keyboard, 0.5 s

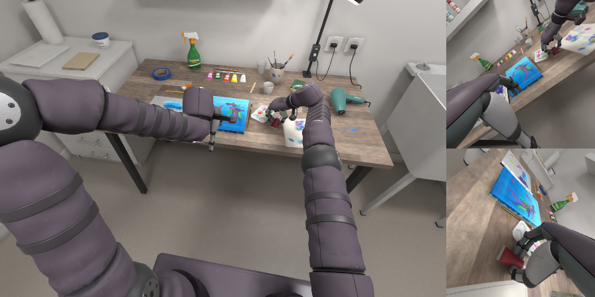R 261 697 776, 13 97 20, -84 0 54, 21, tips 15 22 139, 24 60 141, 6 58 140, -9 35 58, -22 35 53. L -31 558 541, 0 100 0, -17 0 -99, 114, tips 15 25 137, 24 -109 141, 6 -109 140, -9 -32 77, -23 -29 69. Camera 715, 0 76 65, 100 0 0

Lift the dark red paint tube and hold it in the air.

R> a8 r38 s15 i1 q4 x15 L> d13 f1 w10 k7 e4 x24 thumb 0 -17 2 index 1 15 0 middle 0 16 0 ring 0 -1 -6 little 1 -1 -3
